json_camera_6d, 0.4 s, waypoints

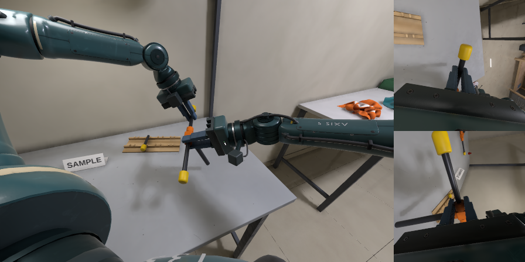R -23 33 403, -92 19 35, -38 -65 -65, 22. L -19 -50 478, 44 67 60, 89 -26 -37, 10. Base. Camera 449, 0 -81 -58
{"right": {"position": [-0.023, 0.033, 0.403], "rotation": [-0.111, 0.734, -0.670, -0.385, -0.653, -0.652], "gripper": 0.022}, "left": {"position": [-0.019, -0.050, 0.478], "rotation": [0.093, -0.696, 0.712, 0.892, -0.260, -0.370], "gripper": 0.010}, "base": [0.000, 0.000, 0.000]}

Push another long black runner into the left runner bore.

{"right": {"position": [-0.025, 0.036, 0.400], "rotation": [-0.094, 0.728, -0.679, -0.383, -0.656, -0.650], "gripper": 0.000}, "left": {"position": [-0.018, -0.053, 0.479], "rotation": [0.092, -0.708, 0.700, 0.890, -0.256, -0.377], "gripper": 0.033}, "base": [0.000, 0.000, 0.000]}
